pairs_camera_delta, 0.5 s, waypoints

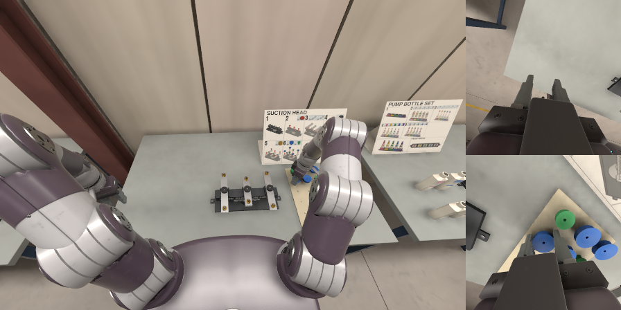R 323 126 866, 0 63 78, 64 -60 48, 40. L -430 171 625, 0 63 78, 94 -27 21, 40. Base. Camera 784, 0 -63 -78

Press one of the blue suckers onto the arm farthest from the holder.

R: position x=-14 y=-28 z=-37 grip=-10 | L: position x=+0 y=+0 z=+0 rotation rx=+0.0 ry=+0.1 rz=+0.0 | base forward=+0 left=+0 turn_left=+0.0
